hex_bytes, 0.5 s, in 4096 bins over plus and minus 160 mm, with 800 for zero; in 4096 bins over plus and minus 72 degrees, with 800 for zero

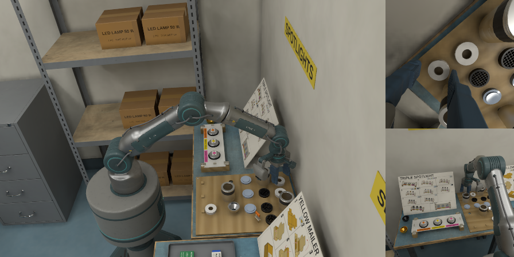R 260 1150 1103, -1 100 0, -82 -1 -57, 60. Base. Camera 1183, -6 60 80, 99 10 0

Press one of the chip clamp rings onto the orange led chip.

7FD7EC8D5800800800553800800800
